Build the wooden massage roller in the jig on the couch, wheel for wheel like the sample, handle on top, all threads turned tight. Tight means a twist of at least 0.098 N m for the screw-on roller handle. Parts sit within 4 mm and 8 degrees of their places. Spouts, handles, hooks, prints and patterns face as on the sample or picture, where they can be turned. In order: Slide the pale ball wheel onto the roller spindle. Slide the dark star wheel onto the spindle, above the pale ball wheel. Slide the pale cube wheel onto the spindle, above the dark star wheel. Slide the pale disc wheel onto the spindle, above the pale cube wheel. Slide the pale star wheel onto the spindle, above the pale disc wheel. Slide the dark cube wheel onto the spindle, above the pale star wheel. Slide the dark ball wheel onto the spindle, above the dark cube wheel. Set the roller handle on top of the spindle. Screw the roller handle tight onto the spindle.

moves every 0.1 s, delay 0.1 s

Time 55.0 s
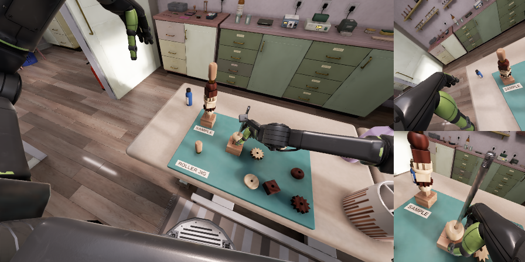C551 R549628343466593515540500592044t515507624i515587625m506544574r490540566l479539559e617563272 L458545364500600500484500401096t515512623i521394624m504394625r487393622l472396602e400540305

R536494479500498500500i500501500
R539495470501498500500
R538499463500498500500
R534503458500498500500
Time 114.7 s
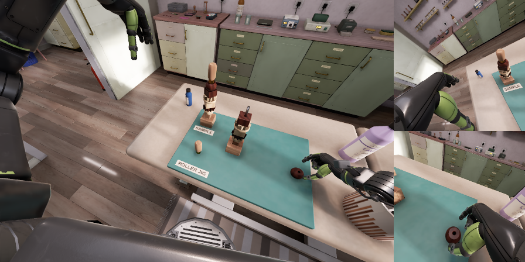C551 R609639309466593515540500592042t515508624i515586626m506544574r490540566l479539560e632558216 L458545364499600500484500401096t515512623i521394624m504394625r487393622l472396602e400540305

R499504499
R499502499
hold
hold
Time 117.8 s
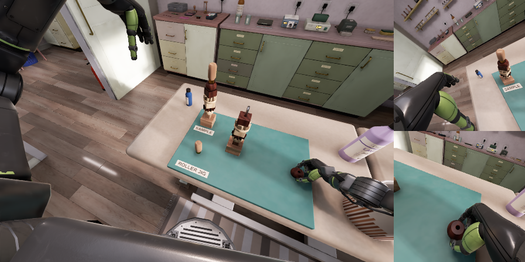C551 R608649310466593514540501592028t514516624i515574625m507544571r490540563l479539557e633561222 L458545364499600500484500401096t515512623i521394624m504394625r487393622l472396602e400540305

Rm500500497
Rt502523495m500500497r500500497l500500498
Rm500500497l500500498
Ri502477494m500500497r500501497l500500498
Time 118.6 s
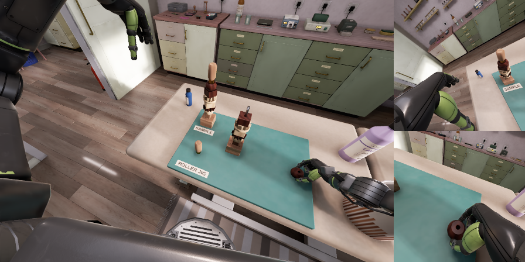C551 R608649310466593515540500592028t515517624i514575625m507544564r491541557l479540552e632562223 L458545364499600500484500401096t515512623i521394624m504394625r487393622l472396602e400540305

hold
Rr500501499l500501499
hold
R499498499
R499493499
R498480500
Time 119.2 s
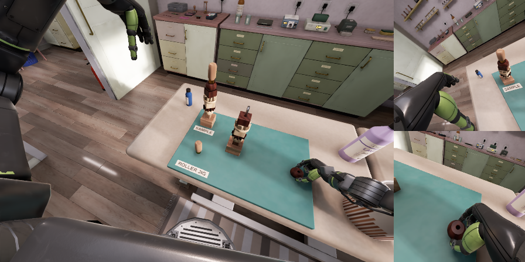C551 R608649310466593514540501592028t515517624i514575625m507545563r490542556l478542551e633561222 L458545364499600500484500401096t515512623i521394624m504394625r487393622l472396602e400540305

R497468501
R491459504
R484455507
R476457512
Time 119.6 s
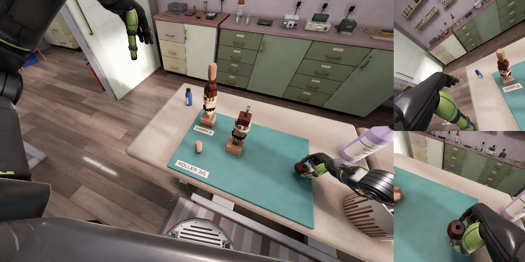C551 R606634312466593515540500592028t515517624i514575625m507545563r490542556l478542551e632557217 L458545364499600500484500401096t515512623i521394624m504394625r487393622l472396602e400540305

R471461516
R468463518
R466465518
R465466518e500497529 Le501498500
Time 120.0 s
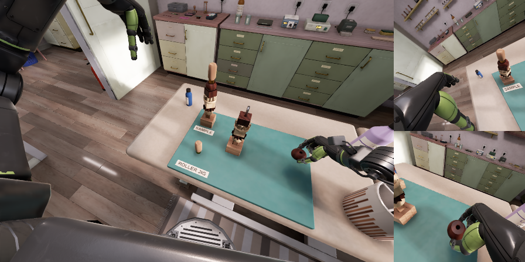C551 R594617319466593514540501592028t515517624i514575625m507545563r490542556l478542551e633558223 L458545364499600500484500401096t515512623i521394624m504394625r487393622l472396602e400540305

R466465519t501522495r500501500
R466464519
R465466518
R466466518
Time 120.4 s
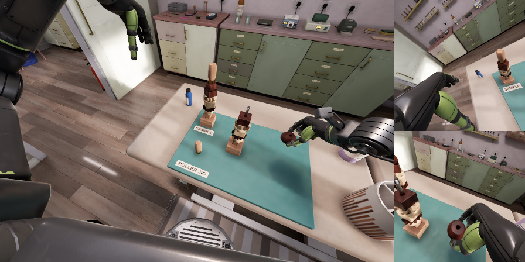C551 R579602327466593514540501592028t514517624i514575625m507545563r490543556l478542551e632556238 L458545364499600500484500401096t515512623i521394624m504394625r487393622l472396602e400540305

R466466519
R466466518
R468467517e485483539
R473472514e486481531
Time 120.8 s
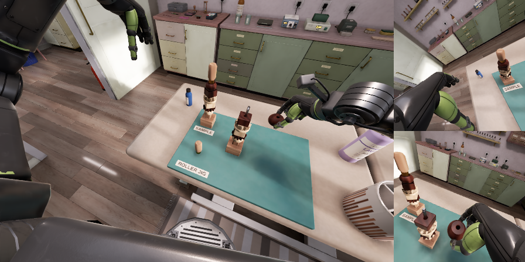C551 R565587335466593514540501592028t514517624i514575625m507545563r490543556l478542551e627551255 L458545364499600500484500401096t515512623i521394624m504394625r487393622l472396602e400540305

R479478511e487486525
R486486507e491492517
R491491504e493492511
R495496502e496495506
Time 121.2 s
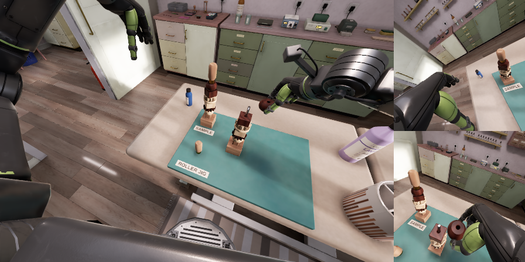C551 R557579339466593514540501592028t514517624i514575625m507545563r490543556l478542551e623547263 L458545364500600500484500401096t515512623i521394624m504394625r487393622l472396602e400540305

hold
hold
hold
hold
hold
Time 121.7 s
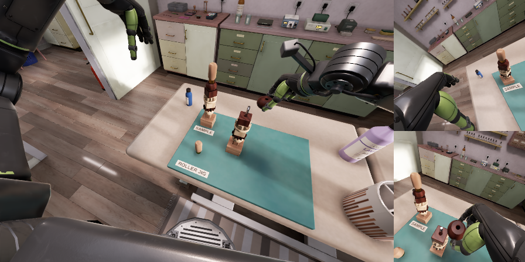C551 R556577340466593514540501592028t514517624i514575625m507545563r490543556l478542551e622546263 L458545364500600500484500401096t515512623i521394624m504394625r487393622l472396602e400540305

hold
R501500499
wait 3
R496501500
R491501502
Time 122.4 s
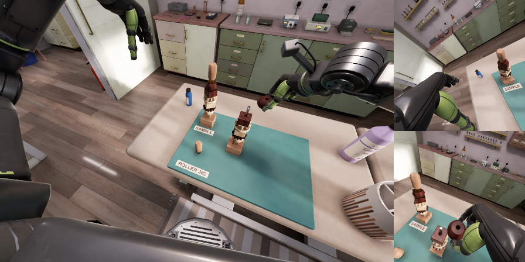C551 R556577340466593514540500592028t514517624i514575625m507545563r490543556l478542551e622546264 L458545364499600500484500401096t515512623i521394624m504394625r487393622l472396602e400540305

R482501506
R475502508
R478504507
R487507504
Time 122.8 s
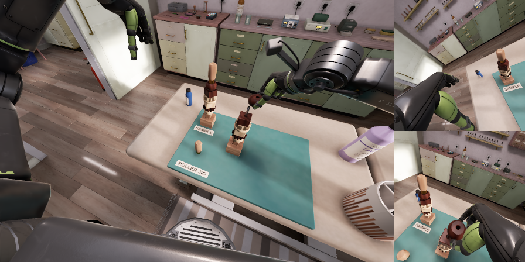C551 R548578343466593514540501592028t514517624i514575625m507545563r490543556l478542551e617545271 L458545364500600500484500401096t515512623i521394624m504394625r487393622l472396602e400540305

R495508500
R499510498
R500514498
R501518499
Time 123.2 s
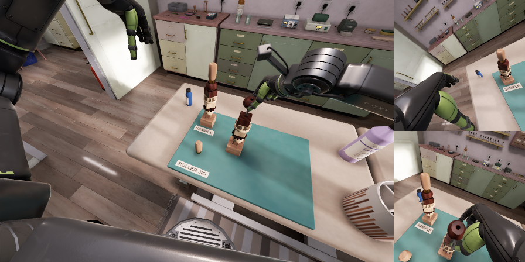C551 R546582344466593514540501592028t514517624i514575625m507545563r490543556l478542551e617547272 L458545364500600500484500401096t515512623i521394624m504394625r487393622l472396602e400540305

R501523499
R500525499
R500519499
R500510499t501517497i503483497
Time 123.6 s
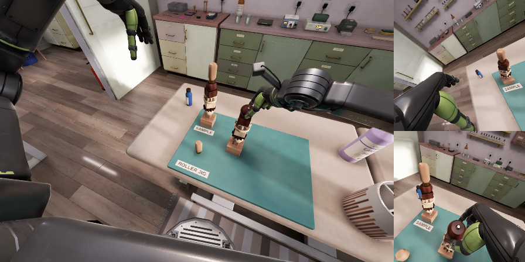C551 R546591344466593514540501592028t514517624i514575625m507545563r490543556l478542551e617551272 L458545364500600500484500401096t515512623i521394624m504394625r487393622l472396602e400540305

R500504499t500506499i501494499
Rt500499500i500501500
Rt500497500i499503500
Rt500495500i499505500
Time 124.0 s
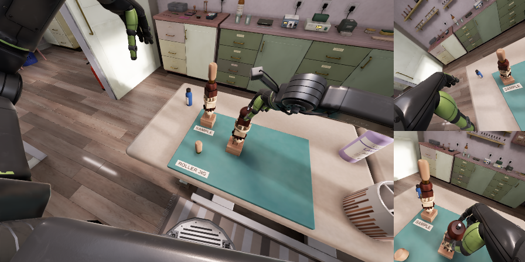C551 R546592344466593514540500592031t514514624i514577625m507545563r490543556l478542551e617552272 L458545364500600500484500401096t515512623i521394624m504394625r487393622l472396602e400540305

Rt501493500i500508500m500499505r500498503l500499503
Rt501496500i501506500m500498507r500499503
Ri501503500m500498507r500498507l501498506
Rt501501500m500500506r500500504l500499503
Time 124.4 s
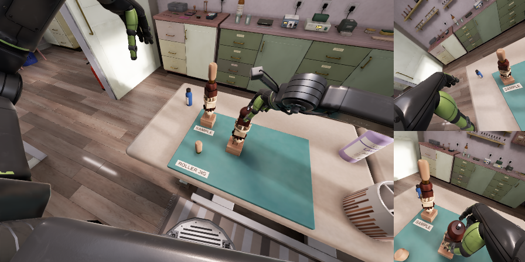C551 R546592344466593514540501592039t514509624i515584625m507543569r490541560l478540554e617552272 L458545364500600500484500401096t515512623i521394624m504394625r487393622l472396602e400540305

Rm500501504r500500504
Rm500501503r500500502l500500502
Rr500500502
Rr500500502
R501501499r500499501l501500502
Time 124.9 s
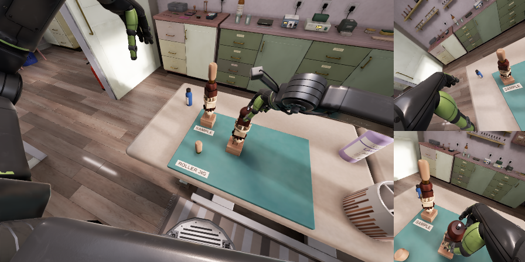C551 R546592344466593514540500592039t515510624i515584625m507543574r490541565l478539558e617552272 L458545364500600500484500401096t515512623i521394624m504394625r487393622l472396602e400540305

R503500498r500499501
R508499495r500499501
R518495491500500498500
R525494485499500497500t500505500i500495500
